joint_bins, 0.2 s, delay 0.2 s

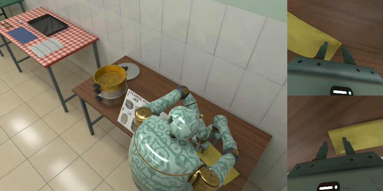R joints 73 -2 -80 53 108 -112 -86, 503 11 56, -19 -3 -98, -6 -100 4, 46. L joints 103 6 -128 105 99 -58 127, 382 12 55, 1 -6 -100, -21 98 -6, 46. Torso joints 311. Base. Camera -405 -419 1462, 41 56 -72, 80 -59 -1

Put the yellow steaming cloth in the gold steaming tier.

125 123 128 118 121 134 119 106 122 128 126 122 124 130 124 106 128 128 128 128
